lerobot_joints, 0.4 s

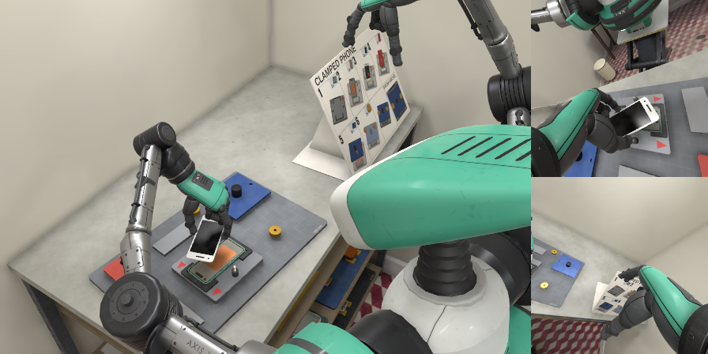R joints 138 55 -62 94 -90 115 -142, 453 -270 410, 0 0 -100, 100 0 0, 96, tips 15 -12 123, 23 106 124, 6 106 125, -10 40 66, -21 39 59. L joints 99 23 -69 66 114 -111 -88, 531 86 95, -1 8 -100, 78 62 4, 33, tips 15 -13 124, 15 -78 125, 6 -45 63, -10 -42 56, -22 -42 51. Torso joints 152. Base. Camera -58 425 795, 59 -49 -64, -65 -76 -1
{"right_j1.pos": 137.7, "right_j2.pos": 55.2, "right_j3.pos": -62.0, "right_j4.pos": 94.0, "right_j5.pos": -90.4, "right_j6.pos": 115.1, "right_j7.pos": -141.7, "right_grip.pos": 100, "right_thumb_x.pos": 15.1, "right_thumb_y.pos": -12.3, "right_thumb_z.pos": 123.0, "right_index_x.pos": 23.2, "right_index_y.pos": 105.5, "right_index_z.pos": 124.3, "right_middle_x.pos": 6.1, "right_middle_y.pos": 106.3, "right_middle_z.pos": 125.3, "right_ring_x.pos": -10.0, "right_ring_y.pos": 40.1, "right_ring_z.pos": 66.3, "right_little_x.pos": -21.1, "right_little_y.pos": 39.1, "right_little_z.pos": 59.3, "left_j1.pos": 99.5, "left_j2.pos": 22.8, "left_j3.pos": -69.5, "left_j4.pos": 65.6, "left_j5.pos": 113.7, "left_j6.pos": -111.3, "left_j7.pos": -88.1, "left_grip.pos": 35, "left_thumb_x.pos": 15.0, "left_thumb_y.pos": -13.3, "left_thumb_z.pos": 124.3, "left_index_x.pos": 15.3, "left_index_y.pos": -78.2, "left_index_z.pos": 125.4, "left_middle_x.pos": 6.3, "left_middle_y.pos": -45.2, "left_middle_z.pos": 63.0, "left_ring_x.pos": -10.4, "left_ring_y.pos": -42.1, "left_ring_z.pos": 56.0, "left_little_x.pos": -21.9, "left_little_y.pos": -41.8, "left_little_z.pos": 50.9, "t1.pos": 151.8, "forward.pos": 0.0, "left.pos": 0.0, "turn_left.pos": 0.0}

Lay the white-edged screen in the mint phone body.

{"right_j1.pos": 137.6, "right_j2.pos": 55.1, "right_j3.pos": -62.1, "right_j4.pos": 94.0, "right_j5.pos": -90.4, "right_j6.pos": 115.0, "right_j7.pos": -141.7, "right_grip.pos": 100, "right_thumb_x.pos": 14.9, "right_thumb_y.pos": -12.0, "right_thumb_z.pos": 123.1, "right_index_x.pos": 23.1, "right_index_y.pos": 105.6, "right_index_z.pos": 124.2, "right_middle_x.pos": 5.9, "right_middle_y.pos": 106.3, "right_middle_z.pos": 125.3, "right_ring_x.pos": -10.2, "right_ring_y.pos": 40.3, "right_ring_z.pos": 66.6, "right_little_x.pos": -20.8, "right_little_y.pos": 39.1, "right_little_z.pos": 59.3, "left_j1.pos": 110.4, "left_j2.pos": 16.3, "left_j3.pos": -95.2, "left_j4.pos": 62.0, "left_j5.pos": 125.9, "left_j6.pos": -113.6, "left_j7.pos": -116.5, "left_grip.pos": 19, "left_thumb_x.pos": 15.7, "left_thumb_y.pos": -23.9, "left_thumb_z.pos": 123.4, "left_index_x.pos": 16.0, "left_index_y.pos": -68.4, "left_index_z.pos": 124.4, "left_middle_x.pos": 6.3, "left_middle_y.pos": -45.0, "left_middle_z.pos": 63.2, "left_ring_x.pos": -10.6, "left_ring_y.pos": -42.3, "left_ring_z.pos": 56.0, "left_little_x.pos": -21.3, "left_little_y.pos": -41.3, "left_little_z.pos": 51.2, "t1.pos": 152.0, "forward.pos": 0.0, "left.pos": 0.0, "turn_left.pos": 0.0}
